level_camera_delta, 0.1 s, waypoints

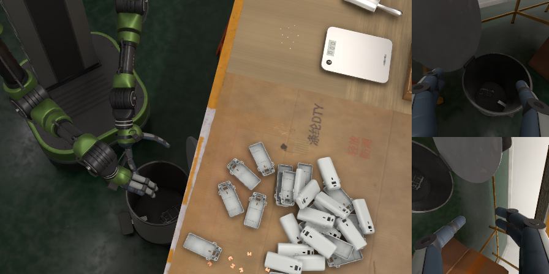R -100 1709 514, 75 62 -24, 59 -78 -19, 53, tips 0 -35 145, 12 34 147, -12 34 147. L -98 1865 682, 64 57 -51, -69 14 -71, 126, tips 0 74 145, 12 -73 147, -12 -73 147. Camera 2325, 5 92 38, 100 -5 0

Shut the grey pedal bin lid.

R532508579500495502499t500500500i500500500m500500500 L508491588500500499500t500500500i500500500m500500500
